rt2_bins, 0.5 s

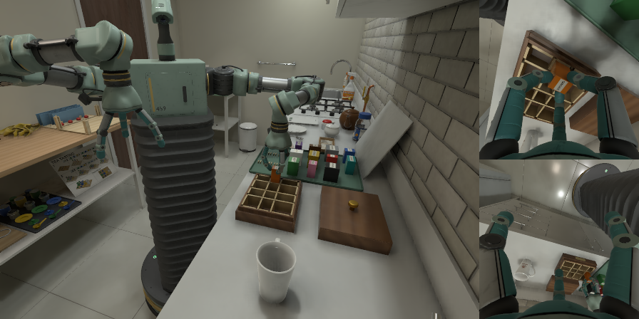R 422 -121 283, 0 0 -100, -70 71 0, 142, tips 0 -82 146, 71 41 146, -71 41 146. L 349 347 105, 0 1 -100, -44 90 1, 27, tips 0 23 146, 18 -10 146, -19 -10 146. Base. Camera 1082 -7 533, -86 25 -44, 27 96 1

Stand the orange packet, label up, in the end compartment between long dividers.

0 128 128 128 128 128 128 1 128 128 128 128 128 128 128 128 128 128 128 118 128 128 128 233 128 128 128 128 128 128 128 128 128 128 128 128
